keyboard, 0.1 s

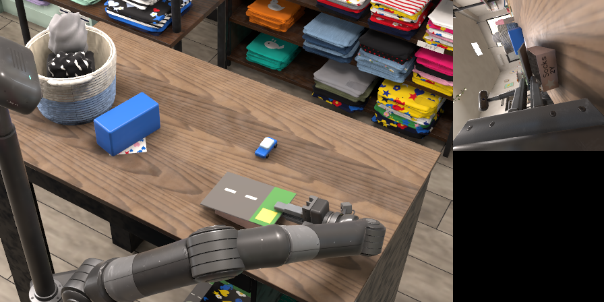R 141 1362 1194, -84 17 51, 15 99 -8, 9. Camera 1430, 1 70 72, 100 -1 0

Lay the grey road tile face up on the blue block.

> x9
